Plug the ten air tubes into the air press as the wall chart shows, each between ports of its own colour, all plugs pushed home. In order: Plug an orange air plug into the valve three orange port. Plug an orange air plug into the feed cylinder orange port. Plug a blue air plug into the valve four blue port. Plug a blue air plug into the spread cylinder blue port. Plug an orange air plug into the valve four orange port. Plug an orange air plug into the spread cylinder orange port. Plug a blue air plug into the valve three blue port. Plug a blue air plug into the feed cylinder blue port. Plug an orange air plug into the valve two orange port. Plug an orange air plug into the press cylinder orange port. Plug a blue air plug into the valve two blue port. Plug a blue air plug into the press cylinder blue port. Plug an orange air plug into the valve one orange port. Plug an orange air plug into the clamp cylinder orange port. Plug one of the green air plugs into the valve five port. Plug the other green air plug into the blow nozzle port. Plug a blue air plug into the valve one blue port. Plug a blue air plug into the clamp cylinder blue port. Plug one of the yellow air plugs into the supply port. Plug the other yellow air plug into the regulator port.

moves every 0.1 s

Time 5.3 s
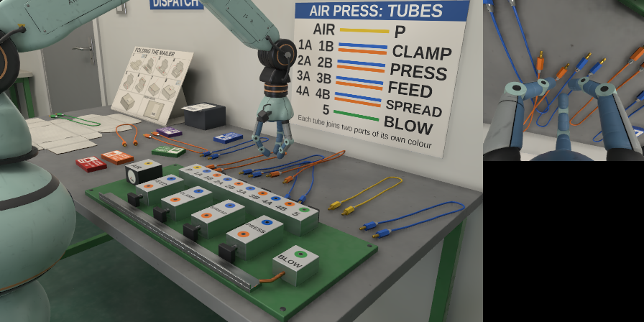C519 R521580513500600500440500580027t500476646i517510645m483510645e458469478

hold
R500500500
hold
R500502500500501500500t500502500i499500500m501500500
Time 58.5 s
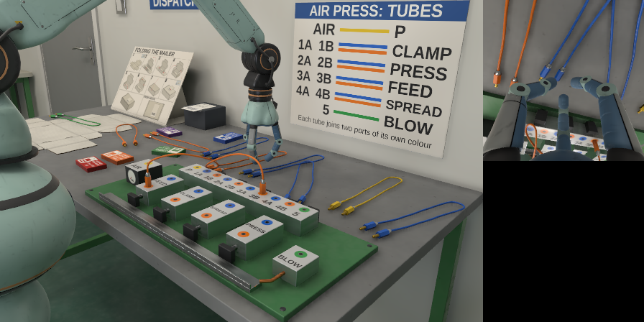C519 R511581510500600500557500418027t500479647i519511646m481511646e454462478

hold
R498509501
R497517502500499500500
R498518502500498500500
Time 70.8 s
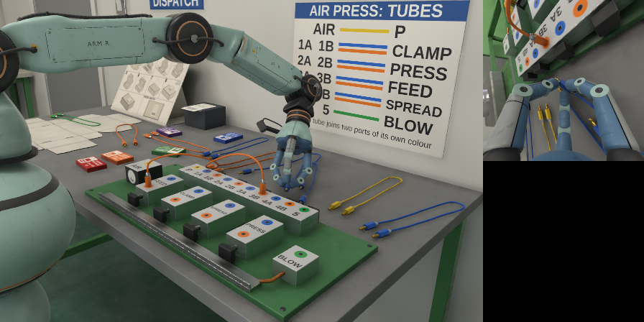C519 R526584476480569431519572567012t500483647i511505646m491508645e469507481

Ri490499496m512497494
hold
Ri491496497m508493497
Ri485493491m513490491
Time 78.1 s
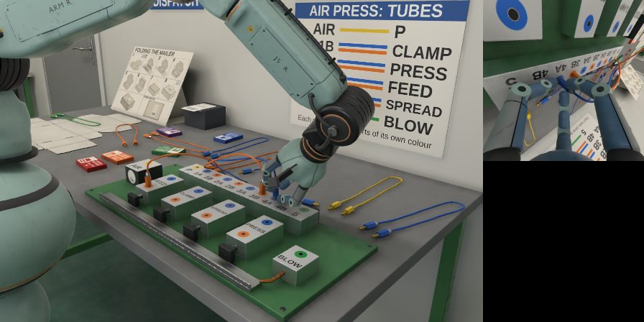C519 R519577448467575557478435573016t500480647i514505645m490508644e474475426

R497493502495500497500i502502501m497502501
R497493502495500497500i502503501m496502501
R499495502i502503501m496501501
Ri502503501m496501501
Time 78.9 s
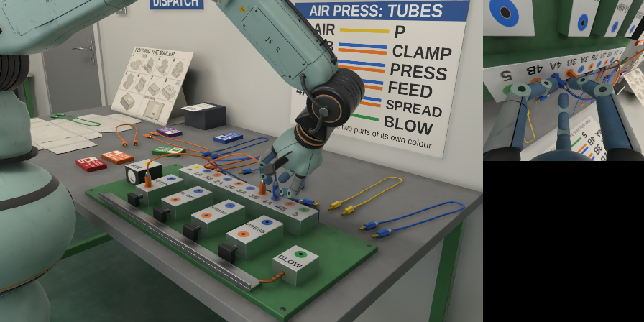C519 R518574449470580553476440577015t500482647i512507645m488507644e471469429

Ri485492492m514491492
Ri486492490m514492490
Ri486494490m514494490
R500501500499500500500
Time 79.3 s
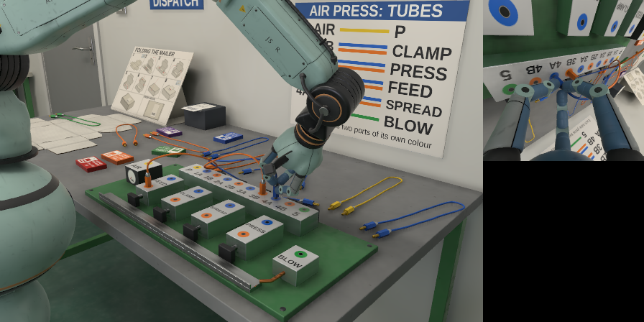C519 R518574449470580553476440577006t500485647i508502642m492502641e471469429

R500501499i485496491
hold
hold
R500500499t500495500i508508505m492508506
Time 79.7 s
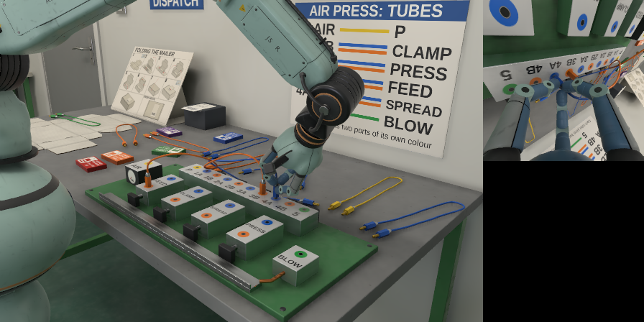C519 R518574449470580552476441577006t500485647i508501642m492502641e471469429

R500499499i512511506m489511507
Rt500496500i514513506m487512507
R500499500i507506503m493505503
R500501501i501500500m499500500
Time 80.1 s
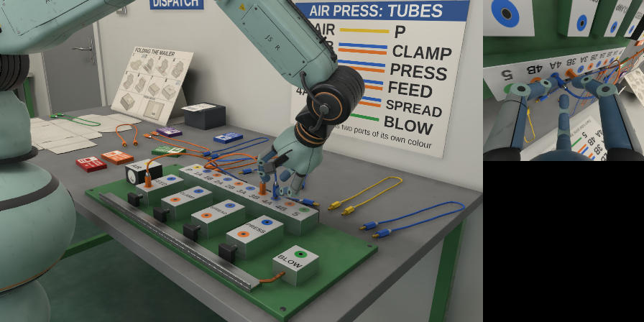C519 R518573449470580552476441577028t500480647i520513648m481512648e471469429

R500503501i498497499m502498499
hold
R500501500
hold
Ri499500500
Rt500505500i493496501m508495500
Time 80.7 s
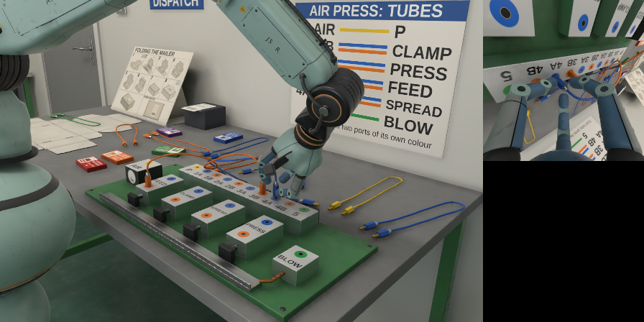C519 R518574449470580552476441577024t500480647i518510647m483511647e471469429

Ri485492492m515491492
Rt500504500i485492492m515491492
Ri485492491m514491491
Ri485494491m514493491
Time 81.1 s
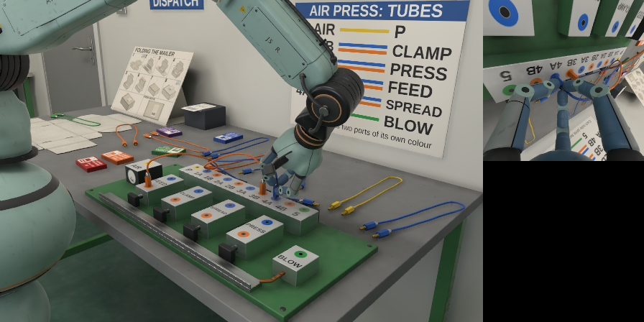C519 R518574449470580552476441577007t500485647i509503643m491503644e471469429

Ri484495490m515494490
Ri485497491m515496491
hold
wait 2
R499502501
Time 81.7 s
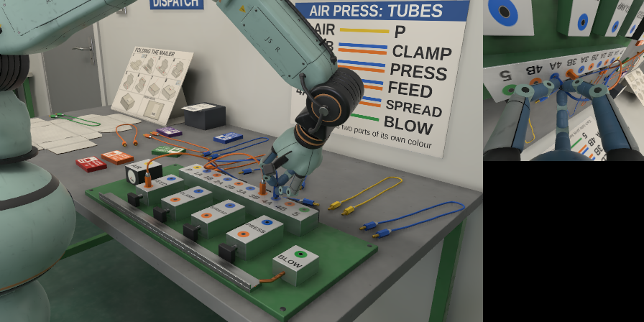C519 R518574449470580552476441577007t500485647i509502643m491502643e471469429

R499504502
R499507501
R500511500
R500513499
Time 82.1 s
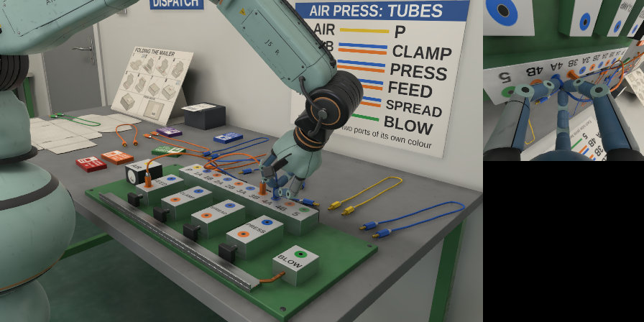C519 R518576449471580552476441577007t500485647i509503643m491504643e471470429

R500514499
R500511501
R500511503
R497510502
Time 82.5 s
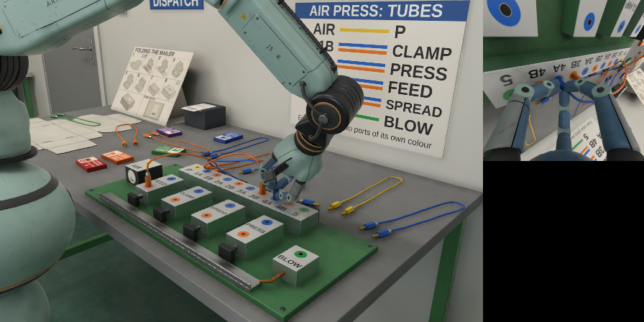C519 R519577450471580553476441577009t500485647i511505643m492506642e472472429

R495510499
R497510499
R499510500
R500510500
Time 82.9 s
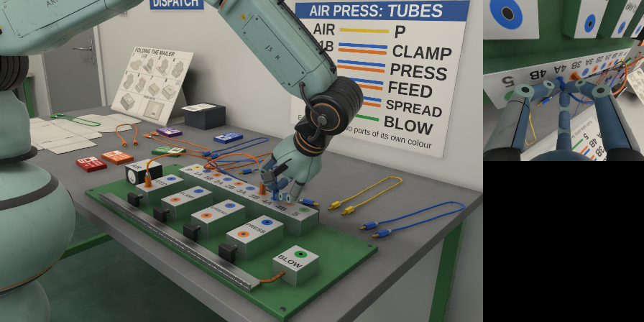C519 R519577449471580553476440577010t500485647i510507643m491508643e472472428

hold
hold
hold
R499504501t500495499i509503504m490502504
R499499501t500495500i511503505m488502505
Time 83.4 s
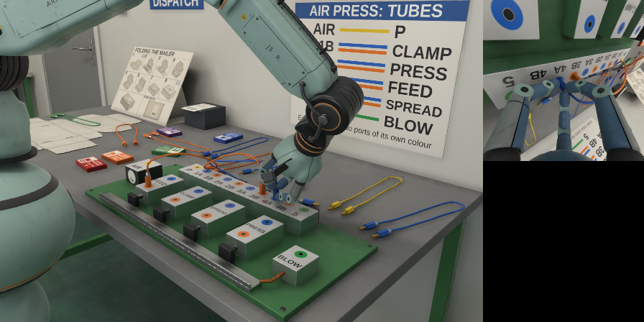C519 R518577449471580553476441577013t500483646i511508644m490508644e472472428

R500498501t500496500i513504505m487503505
R500498501i506503502m490503503
R500497500i500501500m499501500
R500496499i497499499m503500499
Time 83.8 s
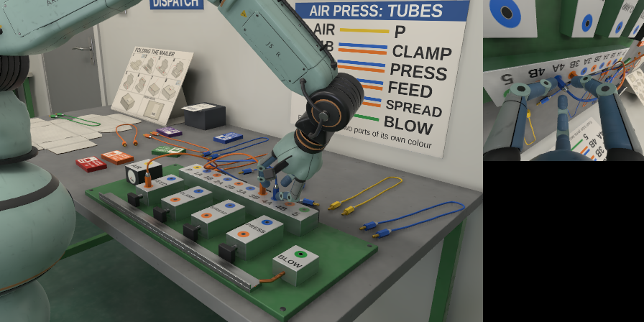C519 R518576449470580552476441577028t500480647i520511647m479511648e472471429

hold
Rm503499499
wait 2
Rt500499500i501501500m499501500
hold
R500499500
hold
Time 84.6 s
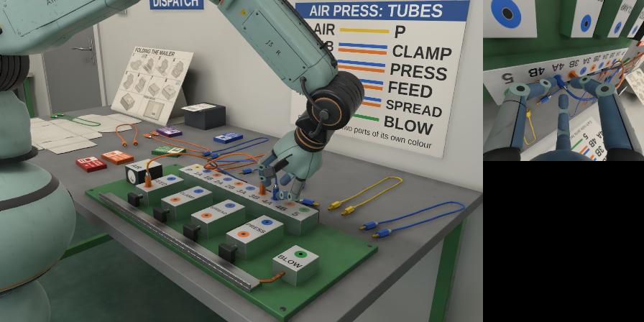C519 R519575449470580552476441577027t500479647i518511647m481511647e471470429

R500498499
R501497498
R502494496
R504489493
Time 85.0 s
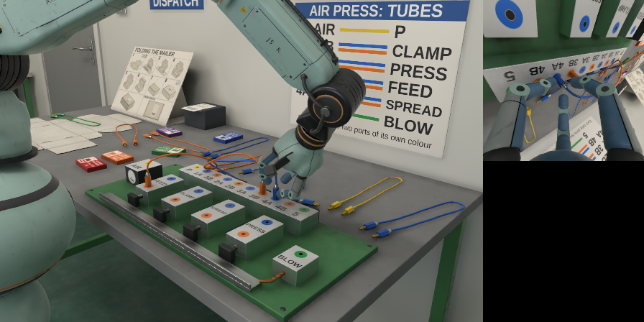C519 R519574448470580552476441577027t500479647i519511647m481511647e471470428

R506482490
R507475488
R506469490497501501500
R505465495490502502500
